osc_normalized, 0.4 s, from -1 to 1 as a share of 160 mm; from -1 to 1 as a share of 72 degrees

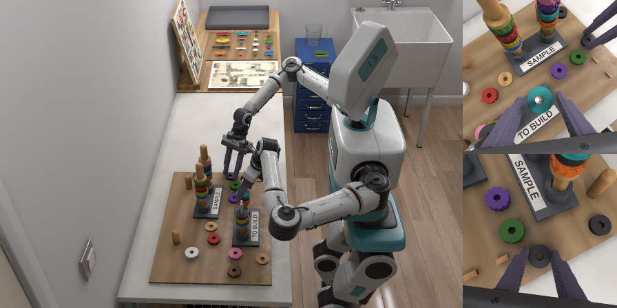R 525 -193 27, 21 31 -93, 82 -57 0, 43. L 457 45 149, 33 -18 -93, -48 -88 0, 62. Base. Camera 386 1319 1335, 7 -78 -62, -100 -6 -4

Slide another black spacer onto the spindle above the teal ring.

[-0.012, 0.056, 0.173, 0.000, 0.000, 0.000, 0.48, 0.100, -0.090, 0.378, -0.001, -0.001, -0.091, 0.02, 0.000, 0.000, 0.000]
